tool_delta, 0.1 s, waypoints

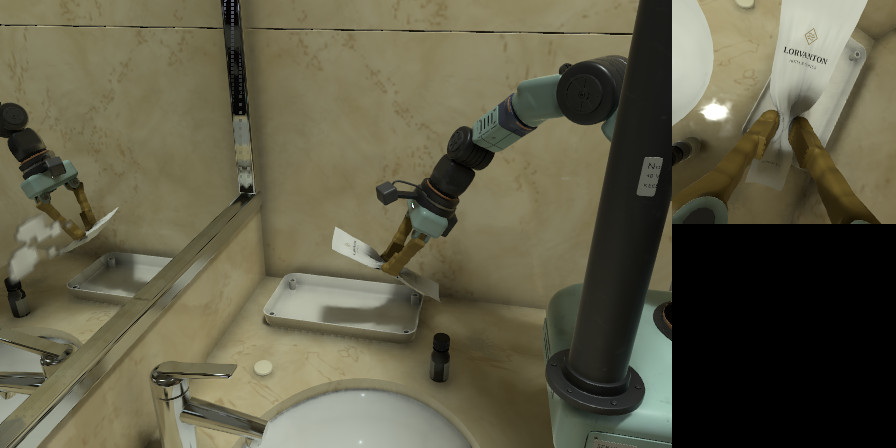R 83 455 809, -48 87 8, 0 -10 100, 13. Camera 594, -1 43 90, 100 2 0

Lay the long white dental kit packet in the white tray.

R533527534489506514499
